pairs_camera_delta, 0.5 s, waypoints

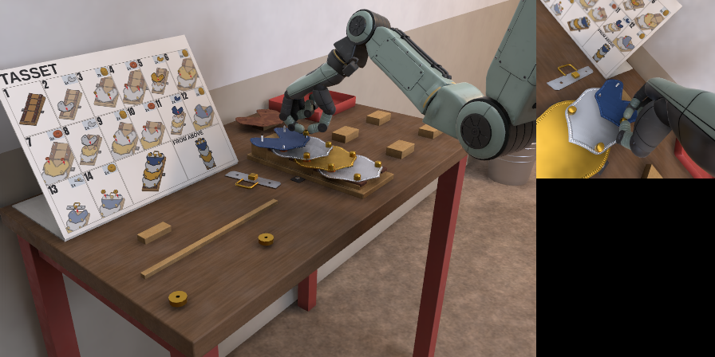R 84 -102 1183, 1 90 43, -93 -14 33, 0, tips 22 41 129, 25 67 131, 8 54 76, -14 52 68. Base. Camera 1277, -1 -90 -43

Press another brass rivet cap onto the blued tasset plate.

position x=+0 y=-2 z=+0 grip=-1 thumb thumb_x=+2 thumb_y=+12 thumb_z=-6 index index_x=+2 index_y=-11 index_z=-6 middle middle_x=+0 middle_y=+0 middle_z=+0 ring ring_x=+0 ring_y=+0 ring_z=+0 | base forward=+0 left=+0 turn_left=+0.0
